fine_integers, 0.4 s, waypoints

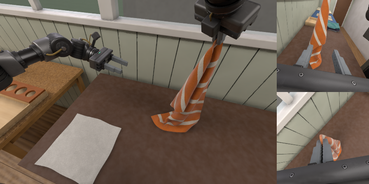R 515 -154 475, 53 -38 -76, -70 -71 -13, 3. L 568 148 312, -20 -96 -21, -98 21 0, 49. Base. Head 9 46. Camera 130 13 626, 69 10 -72, 15 -99 0
51469,-15449,47527,25835,-11327,10200,347,56827,14816,31240,11913,-14657,9605,4906,0,0,0,1497,7983

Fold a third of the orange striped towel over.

53148,-17751,47757,23977,-9828,12680,492,56813,14751,31255,11916,-14658,9605,4906,17,0,9,1490,7981
